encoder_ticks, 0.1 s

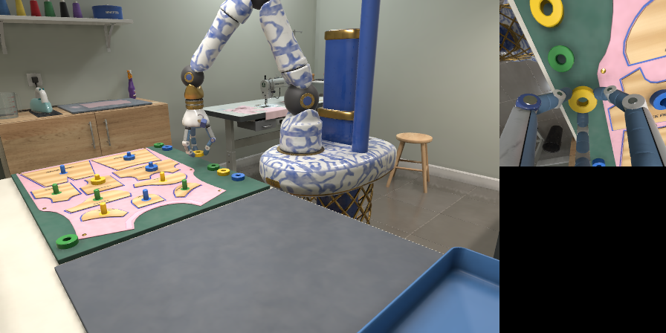R joints 28 16 -17 127 7 37 -4, 315 -242 66, 0 -1 -100, 70 -71 1, 35, tips 0 -26 146, 22 13 146, -22 13 146. Torso joints 478. Base. Camera 910 747 386, -61 -73 -32, -76 65 -3
2361,2232,1850,3496,2130,2469,1998,35,0,-26,146,22,13,146,-22,13,146,478,0,0,2048

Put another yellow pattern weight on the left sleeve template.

2304,2249,1859,3441,2127,2507,2092,20,0,-13,141,5,3,138,-6,4,139,478,0,0,2048
